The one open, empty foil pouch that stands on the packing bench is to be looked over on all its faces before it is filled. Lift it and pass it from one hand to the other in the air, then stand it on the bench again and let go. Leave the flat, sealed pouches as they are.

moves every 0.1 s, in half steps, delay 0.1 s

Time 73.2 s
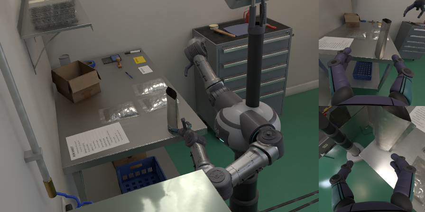C531 R527689631473575440408500540065t500461596i508538597m492538597e529646603 L502701538466517592594500535071t500542596i508460597m492460597e530697445

hold
hold
hold
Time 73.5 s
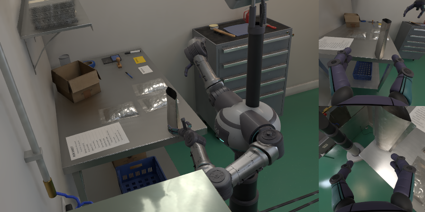C531 R527689631473576440408500540065t500461596i508538597m492538597e529646603 L502701538466517592594500535071t500542596i508460597m492460597e530697445

done
